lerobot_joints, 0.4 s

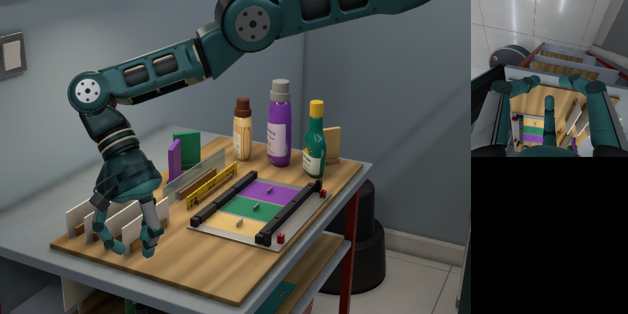R joints -7 70 3 33 -99 56, 589 117 993, -6 -2 -100, 63 -78 -2, 38, tips 0 -27 152, 24 14 152, -24 14 153. Torso joints 785. Base. Camera 490 1038 1519, -6 -92 -38, -100 6 0
{"j1.pos": -6.6, "j2.pos": 69.5, "j3.pos": 3.1, "j4.pos": 32.8, "j5.pos": -98.7, "j6.pos": 56.3, "grip.pos": 26, "thumb_x.pos": 0.0, "thumb_y.pos": -26.9, "thumb_z.pos": 152.4, "index_x.pos": 23.5, "index_y.pos": 13.6, "index_z.pos": 152.1, "middle_x.pos": -23.9, "middle_y.pos": 13.8, "middle_z.pos": 152.5, "t1.pos": 785.2, "forward.pos": 0.0, "left.pos": 0.0, "turn_left.pos": 0.0}

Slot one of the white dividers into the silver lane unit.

{"j1.pos": 1.1, "j2.pos": 70.5, "j3.pos": 0.4, "j4.pos": 33.0, "j5.pos": -95.7, "j6.pos": 58.8, "grip.pos": 26, "thumb_x.pos": 0.0, "thumb_y.pos": -27.0, "thumb_z.pos": 152.3, "index_x.pos": 24.1, "index_y.pos": 13.2, "index_z.pos": 152.2, "middle_x.pos": -24.1, "middle_y.pos": 13.2, "middle_z.pos": 152.0, "t1.pos": 785.2, "forward.pos": 0.1, "left.pos": 0.0, "turn_left.pos": 0.0}
